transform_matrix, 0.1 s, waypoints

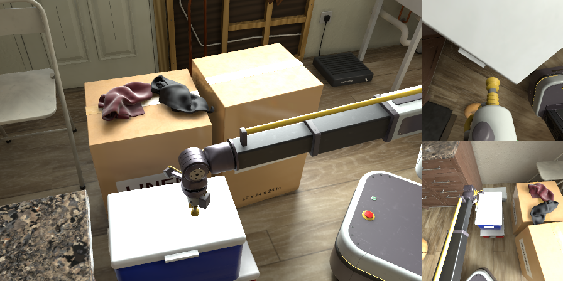R 650 598 596, 0 0 -100, 7 -100 0, 40. Camera 281 1187 1496, 36 -65 -67, -87 -49 1
matrix: 0.998 0.066 -0.005 0.650 0.066 -0.998 -0.003 0.598 -0.005 0.002 -1.000 0.596; gripper: 0.040

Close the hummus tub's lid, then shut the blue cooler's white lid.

done
